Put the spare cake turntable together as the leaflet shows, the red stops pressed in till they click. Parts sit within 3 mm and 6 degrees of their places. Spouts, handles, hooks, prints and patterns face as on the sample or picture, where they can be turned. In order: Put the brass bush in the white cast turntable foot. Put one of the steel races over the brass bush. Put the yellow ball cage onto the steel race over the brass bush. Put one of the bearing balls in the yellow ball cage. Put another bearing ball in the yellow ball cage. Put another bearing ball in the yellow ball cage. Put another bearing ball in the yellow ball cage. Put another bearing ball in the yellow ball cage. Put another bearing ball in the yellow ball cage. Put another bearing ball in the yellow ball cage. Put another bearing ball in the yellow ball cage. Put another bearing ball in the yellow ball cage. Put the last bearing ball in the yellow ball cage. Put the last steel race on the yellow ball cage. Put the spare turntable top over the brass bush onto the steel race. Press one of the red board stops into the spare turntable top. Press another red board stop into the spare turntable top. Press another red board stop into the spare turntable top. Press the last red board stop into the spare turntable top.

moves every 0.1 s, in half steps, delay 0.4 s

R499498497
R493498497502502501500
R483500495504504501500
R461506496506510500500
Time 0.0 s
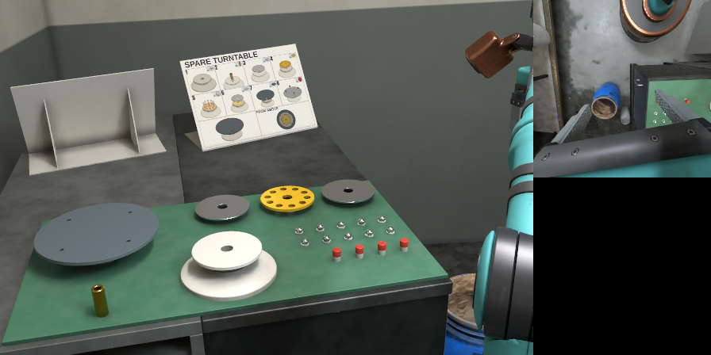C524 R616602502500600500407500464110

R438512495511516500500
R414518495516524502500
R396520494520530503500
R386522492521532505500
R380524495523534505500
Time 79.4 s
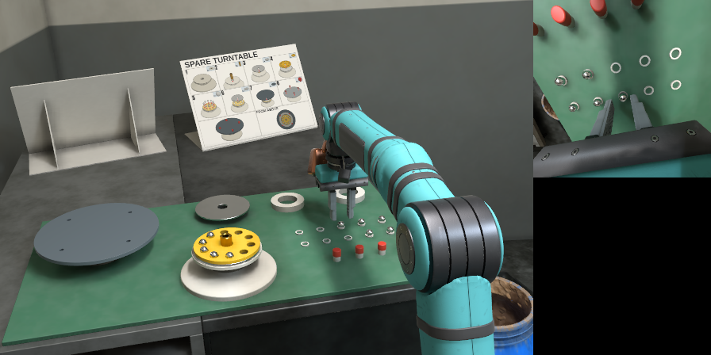C524 R534670562500600500402500482030

hold
hold
R496498497
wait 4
R499504496
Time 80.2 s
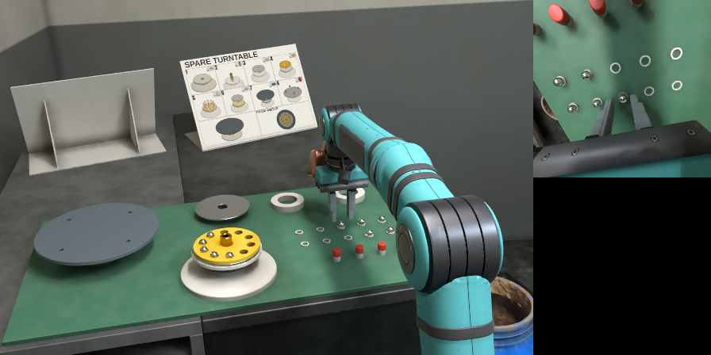C524 R534670562500600500402500482030

R498512498
R498518498
R500518498
R500512498
hold
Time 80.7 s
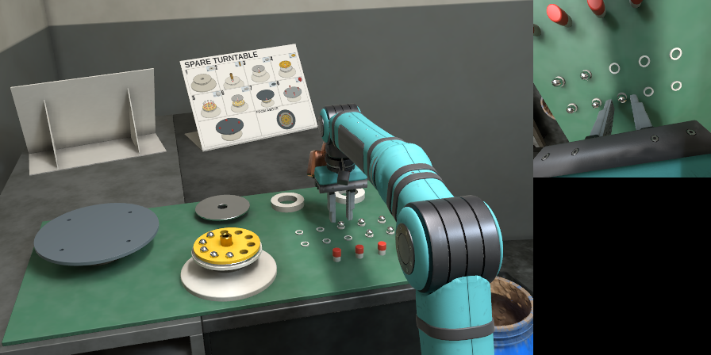C524 R534671562500600500402500482030

hold
R498498498500500500470
hold
hold
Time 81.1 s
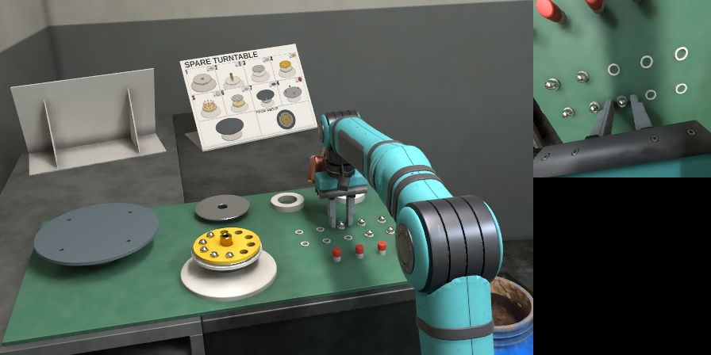C524 R534674562500600500402500482030

hold
R498494498
R497488495
R489478492500502500500
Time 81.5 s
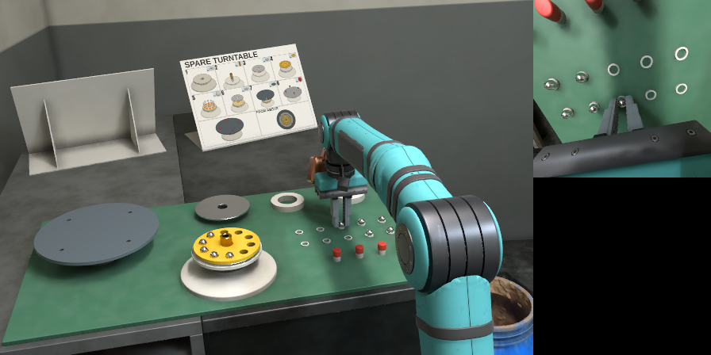C524 R534674562500600500402500482014

R469466482500506500500
R442460471500512500500
R418458460500516500500
R402458451500520500500
R392460446500522500500
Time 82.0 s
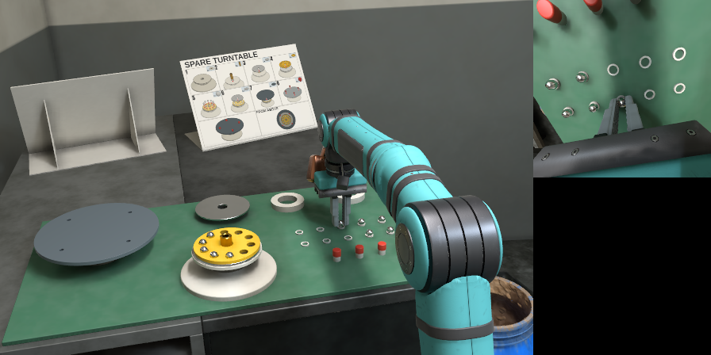C524 R533672561500600500402500482014

R389460445500522500500
R389462445500522500500
R389462445500522502500
R390462445500522502500
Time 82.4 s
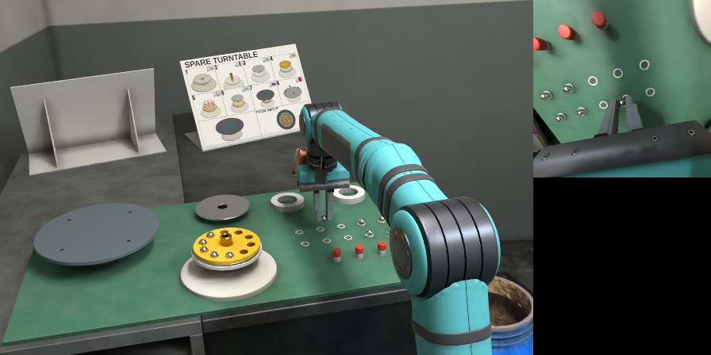C524 R516664554500600500400500494014

R390462444500522502500
R392462444500522500500
R394464445500522500500
R396472448500520500500
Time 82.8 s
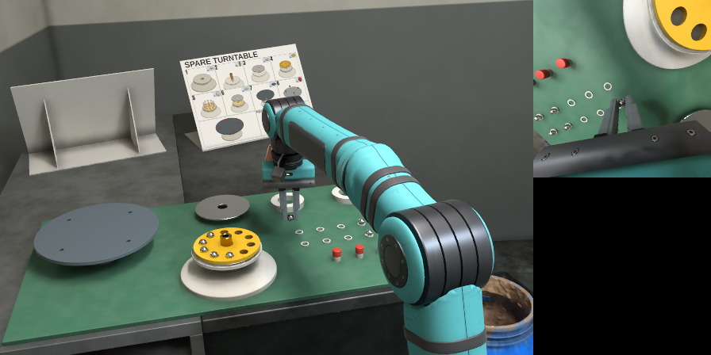C524 R500659546500600500400500506014

R405484454500518502500
R430506466500514502500
R458524479
R485530489498504500500
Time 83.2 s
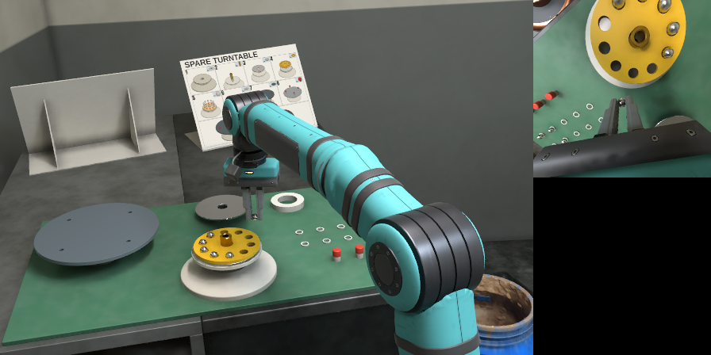C524 R480653536501600500402500519014

R497526495
hold
hold
hold
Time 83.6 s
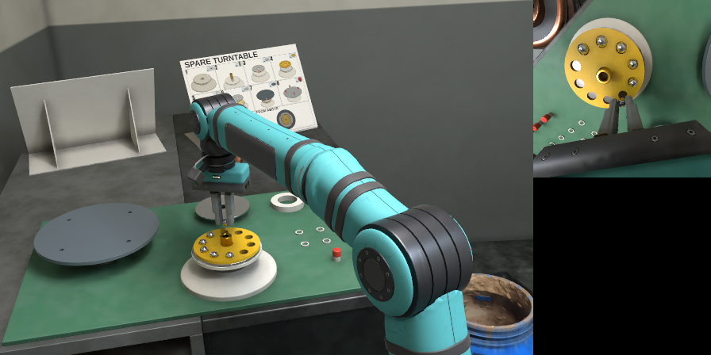C524 R468655531500600500404500526014

hold
hold
R504498499
R506498500
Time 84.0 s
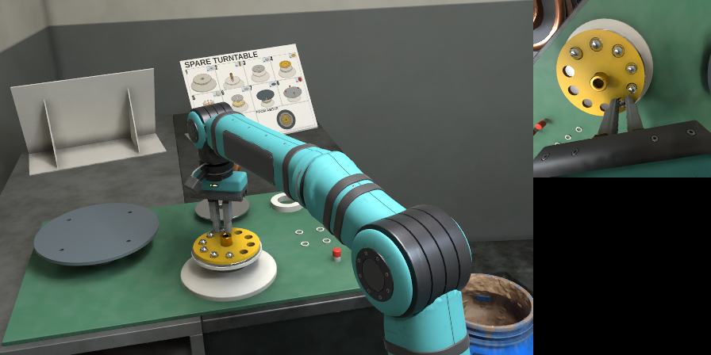C524 R468657530500600500404500527014

hold
R504498499
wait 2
R501498498500500500510
hold
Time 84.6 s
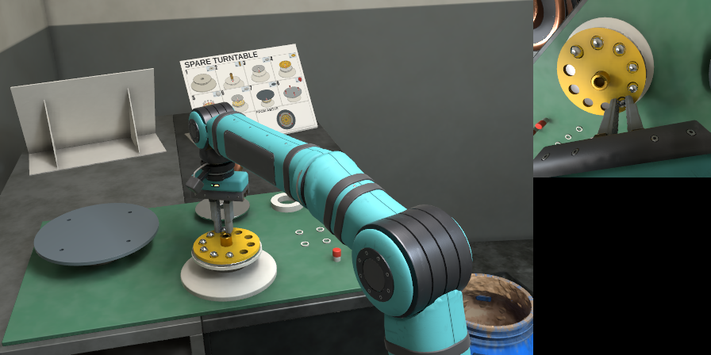C524 R469657531500600500404500527014

hold
R502496499
R502490499
R502478499
R515470502502498501500
R538464508502494501500
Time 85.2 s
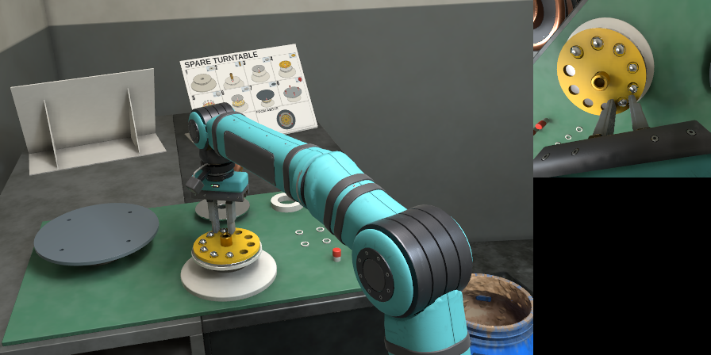C524 R469657531500600500404500527024

R571472516500490500506
R599490523500484500500
R620508528500480500500
R629516529500480500500
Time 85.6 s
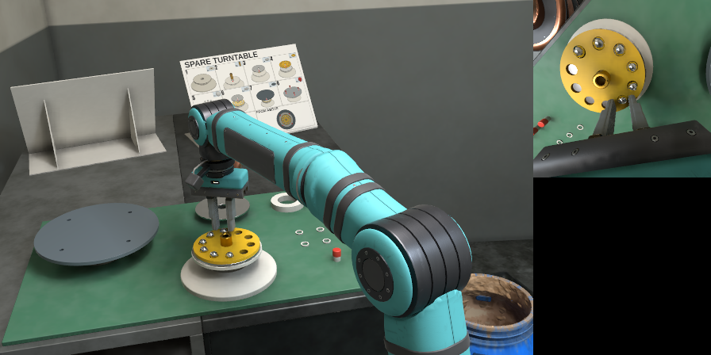C524 R470654531500600500403500526024

R631516528500480500500
R630518530500480500500
R629520530500478498500
R629518530500478498500
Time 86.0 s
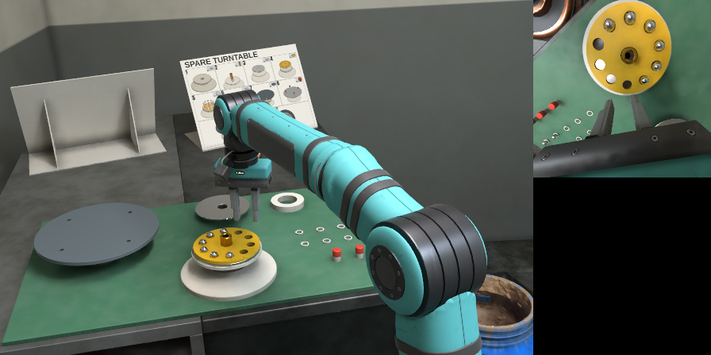C524 R487653535500600500401500517030

R628518530502478498500
R629518530502480500500
R628518531502480500500
R625520529500480500500
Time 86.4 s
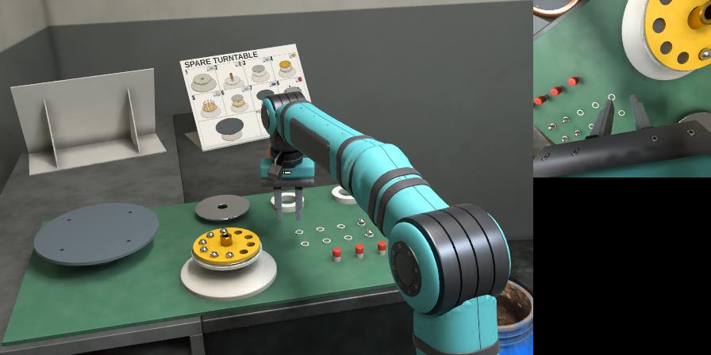C524 R512657541500600499400500503030

R617526526500482498500
R600536522500484498500
R575542516500488498500
R541540508
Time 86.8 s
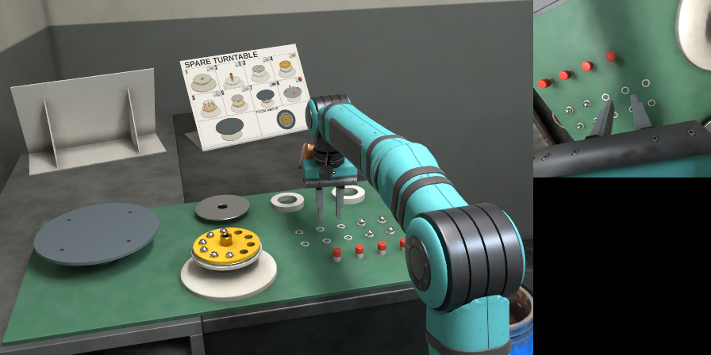C524 R531660546499600500400499492030

R516530503
hold
hold
hold
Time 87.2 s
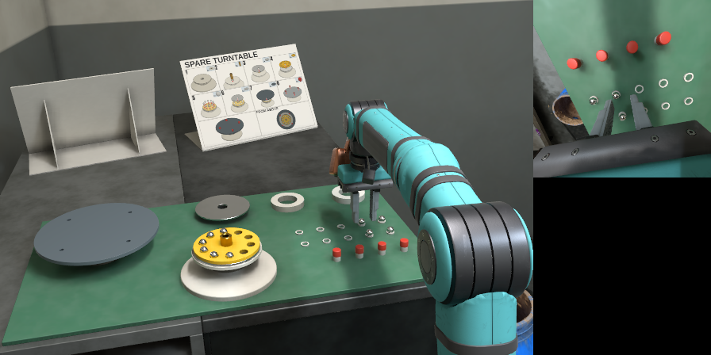C524 R548667550499600500402499483030

hold
hold
hold
R496496497
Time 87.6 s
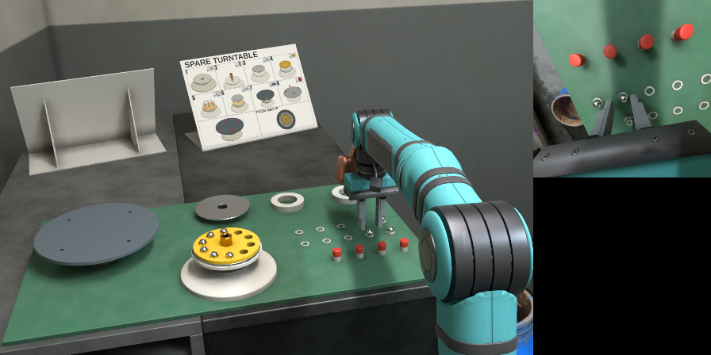C524 R549670551500600500402500482030

R494496497
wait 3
R501506496
R501514496
R501520496
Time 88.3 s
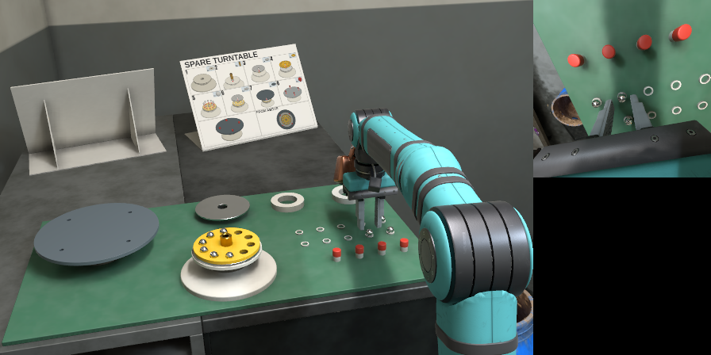C524 R548670551500600500402500482030

R498518498
R498512498
hold
hold
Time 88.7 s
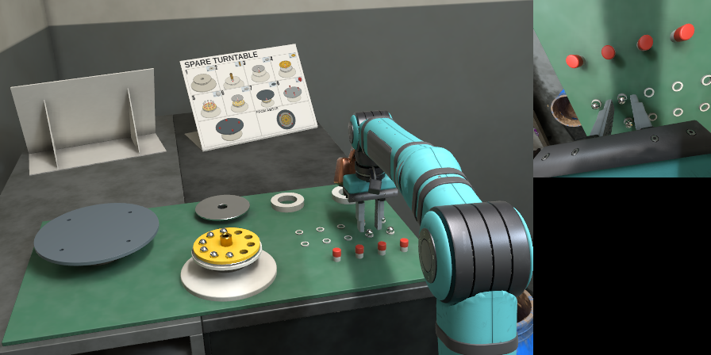C524 R549672550500600500402500482030

R500496498500500500470
hold
hold
R498498498
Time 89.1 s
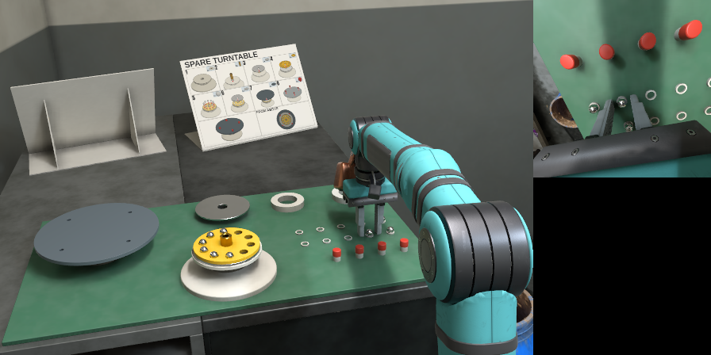C524 R549674550500600500402500482030

R498496498
R495488495
R488476490502502500500
R464466475502506500500
R436460460500512500500
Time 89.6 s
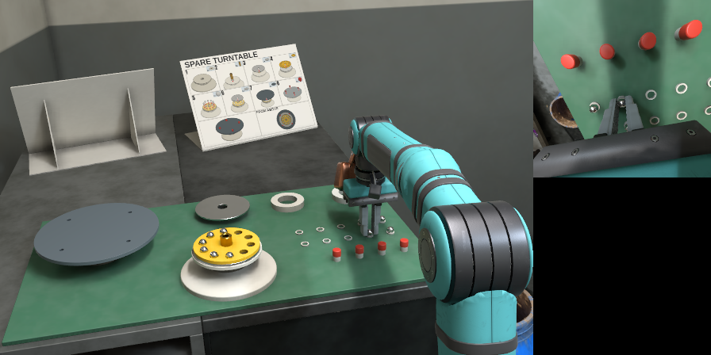C524 R549674551500600500402500482014

R410458446500516500500
R394458436500520500500
R389460432500520500500
R386462431500520500500
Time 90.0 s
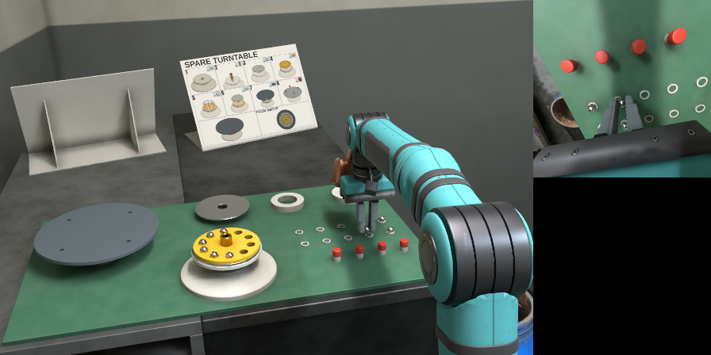C524 R544669547500600500401500485014

R386462431500520502500
R386464431500522502500
R388462430500522502500
R388464432500522500500
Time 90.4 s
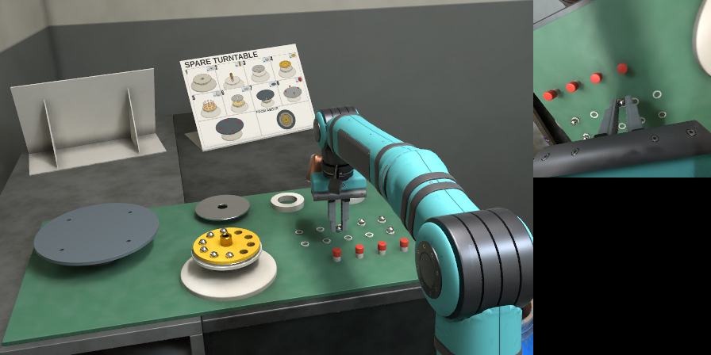C524 R523662535501600500400501499014

R387464432498522500500
R388464431498522500500
R392468434500520502500
R400478438500518502500
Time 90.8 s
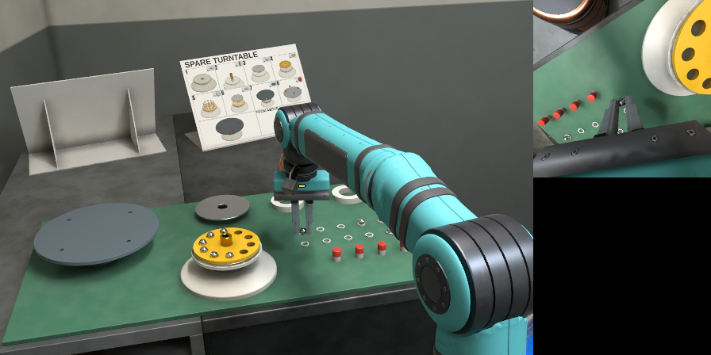C524 R505657525500600501401500510014

R425504452500514502500
R450526468498510502500
R477534483
R492526494
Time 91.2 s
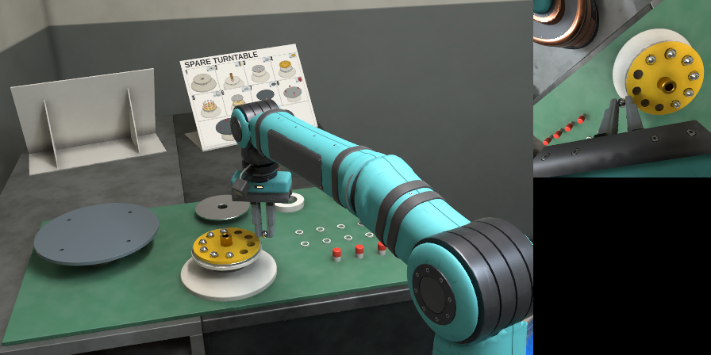C524 R484651512500600501403500524014

R501514498500500500500
hold
hold
hold
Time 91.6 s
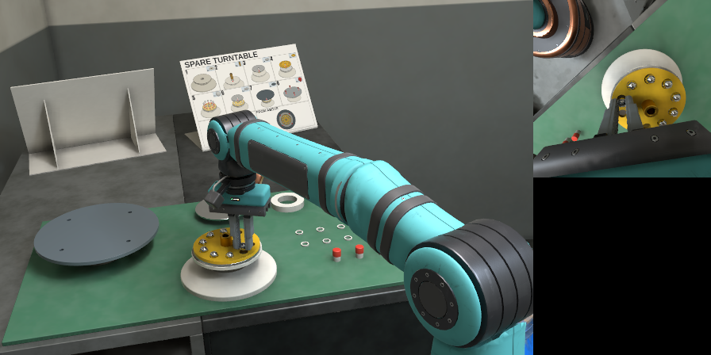C524 R480656510500600500404500527014

hold
hold
hold
R504498499
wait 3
R502498499500500500510
hold
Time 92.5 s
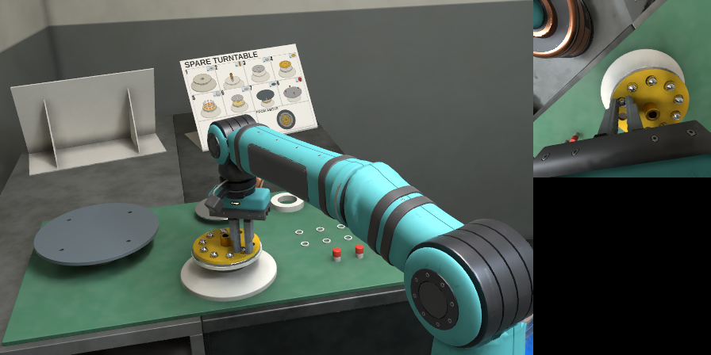C524 R480657510500600500404500527014

hold
hold
R501494498
R501484498
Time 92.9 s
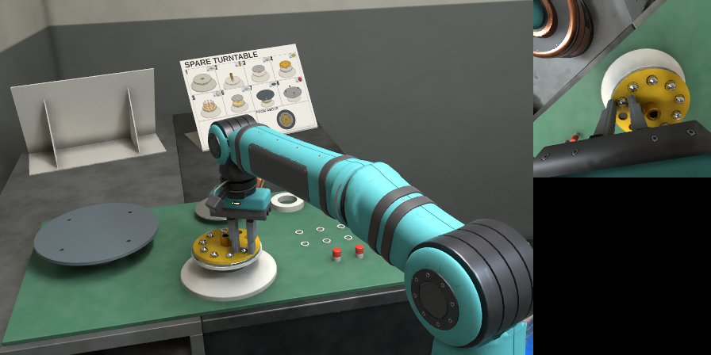C524 R480657510500600500404500527024

R504472501
R523466516500496500500
R545470535500492500506
R574484559500486500500
R591500572500482500500
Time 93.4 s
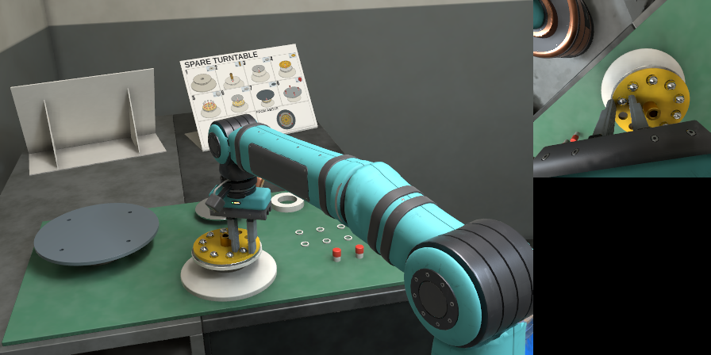C524 R480656510500600500404500527024

R604512582500480500500
R607516584502480500500
R608518585502480500500
R607518584502478500500
